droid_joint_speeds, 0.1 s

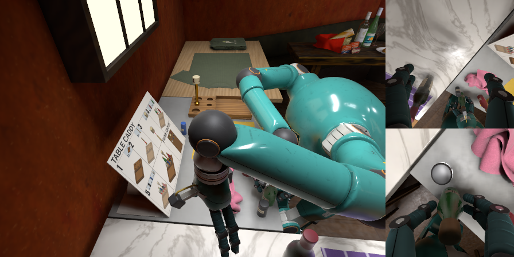R joints 144 0 -84 78 110 -79 150, 284 248 58, -2 0 -100, 72 -69 -1, 48, tips 0 -33 145, 12 32 147, -12 32 146. L joints 151 94 -99 75 -72 111 -50, 498 468 267, 0 -1 -100, 47 -88 1, 126, tips 0 75 145, 12 -74 147, -12 -74 147. Torso joints 348. Base. Camera 510 730 711, 5 -79 -61, -100 -3 -4

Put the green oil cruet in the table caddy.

[0.00, 0.00, 0.00, 0.00, 0.00, 0.00, 0.00, 0.69, 0.000, 0.028, 0.001, 0.000, -0.026, 0.001, 0.000, -0.026, 0.001, 0.00, 0.00, 0.00, 0.00, 0.00, 0.00, 0.00, 0.00, 0.000, 0.000, 0.000, 0.000, 0.000, 0.000, 0.000, 0.000, 0.000, 0.000, 0.000, 0.000, 0.00]
